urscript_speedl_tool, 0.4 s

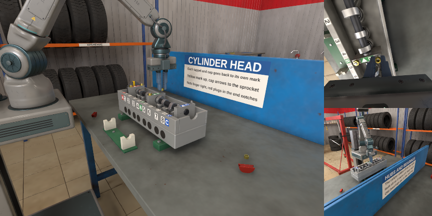R -1 180 754, 1 100 1, 90 -2 43, 12. Base. Camera 1156, 0 34 94, 100 1 0

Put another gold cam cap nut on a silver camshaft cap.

speedl(in_tool([0.000, 0.000, 0.015, 0.00, 0.00, 0.32]), a=5)
rq_move(255)
set_base([0.000, 0.000, 0.000])
